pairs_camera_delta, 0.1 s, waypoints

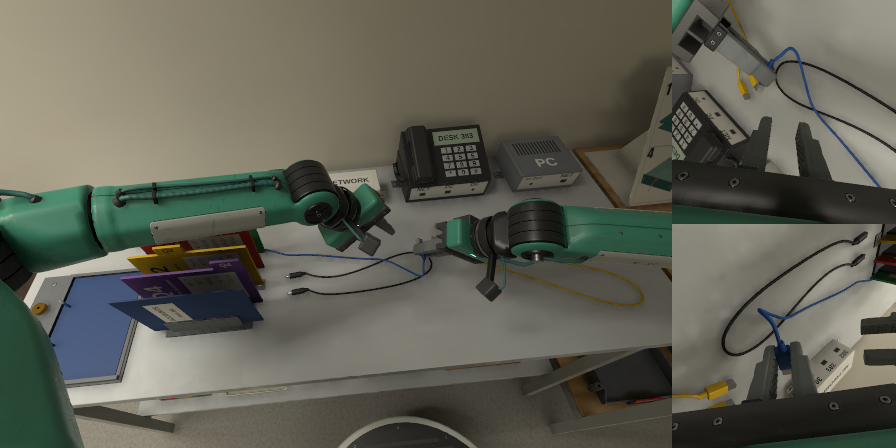R 173 53 651, -58 21 79, -81 -30 -51, 14. L 85 20 621, 59 31 75, -71 64 29, 26. Base. Camera 643, -5 -59 -80

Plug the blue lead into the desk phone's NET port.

R: position x=+29 y=-47 z=+61 rotation rx=+2.1 ry=+23.2 rz=-17.4 grip=-14 | L: position x=-49 y=+0 z=-2 rotation rx=-8.7 ry=-25.0 rz=-13.7 | base forward=+0 left=+0 turn_left=+0.0
